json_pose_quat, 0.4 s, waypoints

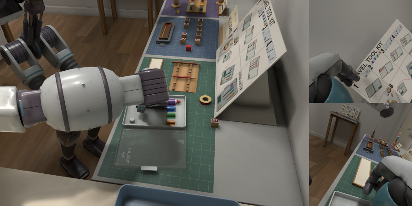R 582 -37 30, -29 10 -95, -41 89 22, 28, tips 24 25 133, 25 92 135, 9 54 93. L 569 407 368, 0 0 -100, -100 0 0, 119, tips 21 14 152, 30 -130 154, 6 -130 154. Camera 1068 -567 643, -48 57 -66, 78 62 -3
{"right": {"position": [0.582, -0.037, 0.030], "rotation": [0.132, 0.223, -0.962, -0.083], "gripper": 0.028, "thumb": [0.024, 0.025, 0.133], "index": [0.025, 0.092, 0.135], "middle": [0.009, 0.054, 0.093]}, "left": {"position": [0.569, 0.407, 0.368], "rotation": [0.000, 0.707, -0.707, 0.001], "gripper": 0.119, "thumb": [0.021, 0.014, 0.152], "index": [0.030, -0.130, 0.154], "middle": [0.006, -0.130, 0.154]}}

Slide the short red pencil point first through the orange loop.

{"right": {"position": [0.543, -0.032, 0.025], "rotation": [0.039, 0.198, -0.974, -0.107], "gripper": 0.029, "thumb": [0.024, 0.024, 0.134]}, "left": {"position": [0.570, 0.408, 0.368]}}
